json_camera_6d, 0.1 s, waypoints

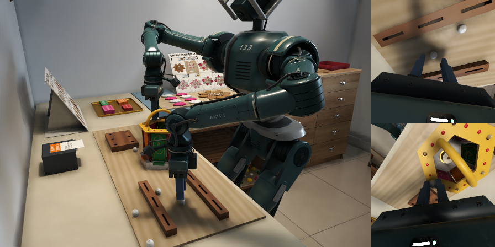R -114 -31 1113, 0 94 34, -10 33 -94, 17. L -12 190 832, 2 94 34, 10 -34 93, 38. Base. Camera 1294, -1 -94 -34
{"right": {"position": [-0.114, -0.031, 1.113], "rotation": [0.995, 0.031, -0.099, -0.104, 0.335, -0.937], "gripper": 0.017}, "left": {"position": [-0.012, 0.190, 0.832], "rotation": [-0.994, -0.016, 0.104, 0.103, -0.340, 0.935], "gripper": 0.038}, "base": [0.000, 0.000, 0.000]}

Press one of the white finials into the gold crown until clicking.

{"right": {"position": [-0.113, -0.024, 1.116], "rotation": [0.995, 0.021, -0.094, -0.095, 0.344, -0.934], "gripper": 0.000}, "left": {"position": [-0.013, 0.189, 0.831], "rotation": [-0.994, -0.012, 0.106, 0.103, -0.342, 0.934], "gripper": 0.038}, "base": [0.001, 0.000, 0.001]}
